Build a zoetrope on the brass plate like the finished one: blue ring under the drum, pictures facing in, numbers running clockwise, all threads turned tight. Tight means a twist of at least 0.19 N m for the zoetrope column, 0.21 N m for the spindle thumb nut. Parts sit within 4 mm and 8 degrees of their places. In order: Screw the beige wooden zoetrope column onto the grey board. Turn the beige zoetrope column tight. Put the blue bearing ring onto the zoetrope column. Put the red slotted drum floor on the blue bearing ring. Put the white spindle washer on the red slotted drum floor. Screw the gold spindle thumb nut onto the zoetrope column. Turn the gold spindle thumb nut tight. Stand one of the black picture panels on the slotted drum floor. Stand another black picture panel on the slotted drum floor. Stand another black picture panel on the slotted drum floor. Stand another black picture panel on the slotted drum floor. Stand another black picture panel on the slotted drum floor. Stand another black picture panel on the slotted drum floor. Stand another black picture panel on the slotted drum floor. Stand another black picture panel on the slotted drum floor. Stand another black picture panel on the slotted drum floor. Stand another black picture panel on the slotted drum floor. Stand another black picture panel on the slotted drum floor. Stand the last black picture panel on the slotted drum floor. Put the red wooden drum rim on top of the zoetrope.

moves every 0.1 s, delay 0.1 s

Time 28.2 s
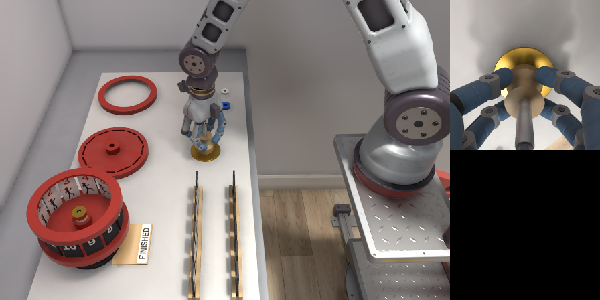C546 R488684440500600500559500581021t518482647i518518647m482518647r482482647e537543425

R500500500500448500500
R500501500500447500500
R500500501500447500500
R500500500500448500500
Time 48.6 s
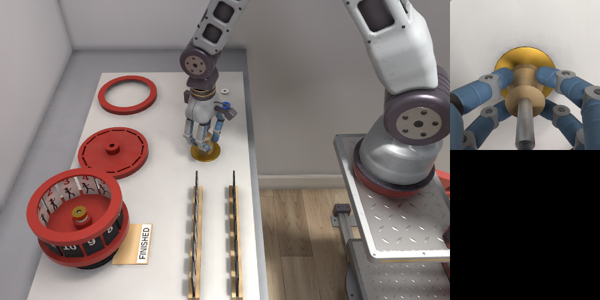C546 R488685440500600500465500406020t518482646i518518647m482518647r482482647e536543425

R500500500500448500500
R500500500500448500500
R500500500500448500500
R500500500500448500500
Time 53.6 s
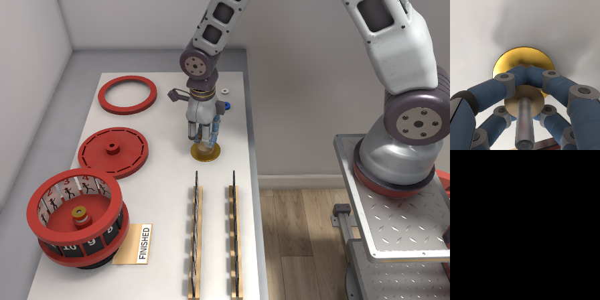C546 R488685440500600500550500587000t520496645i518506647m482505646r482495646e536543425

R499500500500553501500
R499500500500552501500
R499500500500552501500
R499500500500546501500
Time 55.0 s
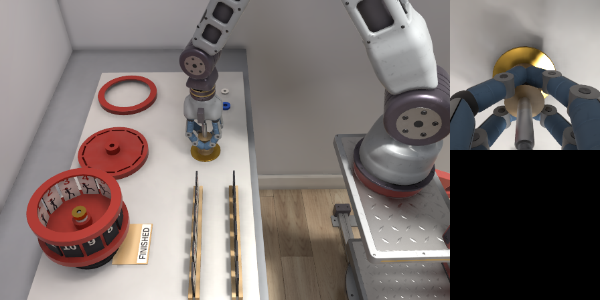C546 R488685440500600500600500491000t520495645i518507646m482506646r482494645e536543426

Rt499486502i500512501m500513501r500486501
R500499500i500511501m500512501r500487501
Rt499497500i500505500m500505500r500495500
Ri500501500m500501500r500499500
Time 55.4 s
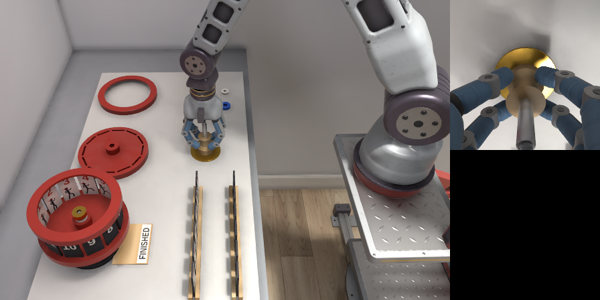C546 R488685440499600500600501491022t519481647i518519646m482519647r482480646e536543426

R500500500500493500500t500501500i500499500r500502500
R500500500500481500500
R500500500500469500500
R500500500500458500500
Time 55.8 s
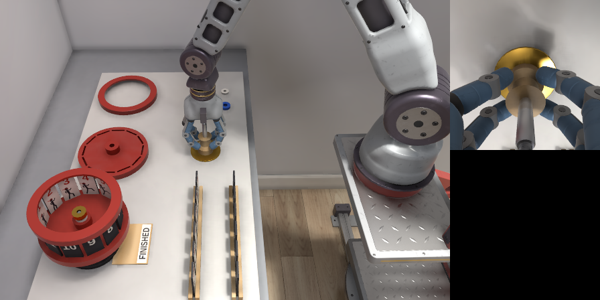C546 R487685440499600500598501517020t519482647i518518646m482519646r482482646e536543425

R500500500500451500500
R500500500500449500500
R500500500500450500500
R500500500500450500500
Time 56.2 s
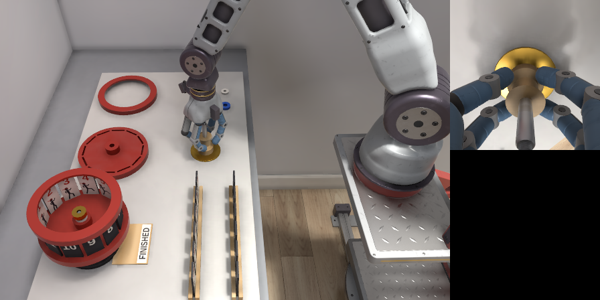C546 R488685440499600500561501579020t519482647i518518646m482518646r482482646e536543426

R500500500500449500500
R500500500500449500500
R500500500500449500500
R500500500500449500500
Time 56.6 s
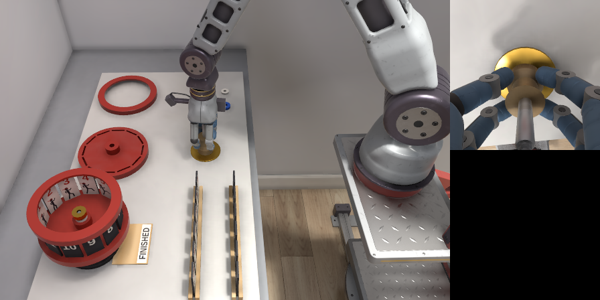C546 R488685440499600500490500600020t519482647i518518646m482518646r482482646e536543426

R500500500500449500500
R500500500500449500500
R500500500500449500500
R500500500500449500500
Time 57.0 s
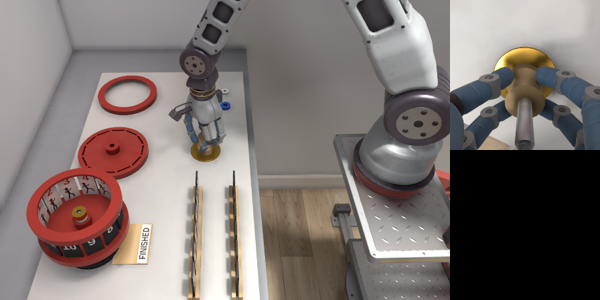C546 R488685440499600500424500566020t519482647i518518646m482518646r482482646e536543426

R500500500500449500500
R500500500500449500500
R500500500500449500500
R500500500500450500500
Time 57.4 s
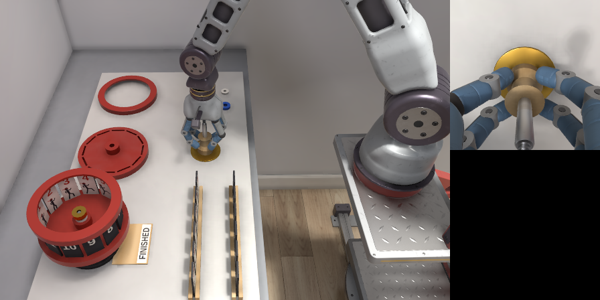C546 R488685440499600500400499495020t519482647i518518646m482518646r482482646e536543426

R500500500500450500500
R500500500500450500500
R500500500500456500500
R500500500500466500500
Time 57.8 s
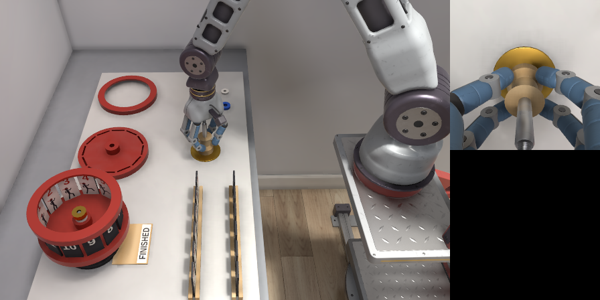C546 R488685440499600500427500431020t519482647i518518646m482518646r482482646e536543426

R500500500500479500500
R500500500500491500500
hold
hold
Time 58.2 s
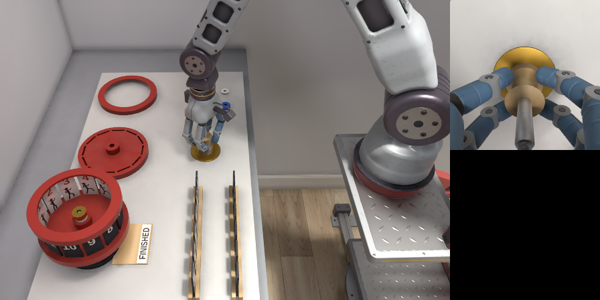C546 R488685440500600500442500419020t519482647i518518646m482518646r482482646e536543426

Rt500502500i500499500m500499500r500501500
Rt500505500i500496500m500495500r500504500
hold
Rt500505500i500496500m500495500r500504500
Rt500505500i500495500m500495500r500504500
Rt500505500m500495500r500504500
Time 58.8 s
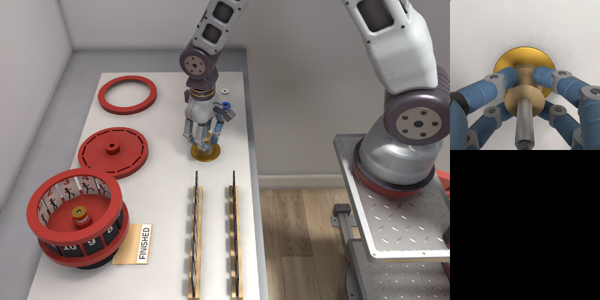C546 R488685440500600500442500419010t519488647i518514646m482514647r482486646e536543426

Rt500505500i500495500m500495500r500504500
Rt500505500i500495500m500495500r500504500
Rt500505500i500495500m500495500r500504500
Rt500502499i500499499m500498499r500501499
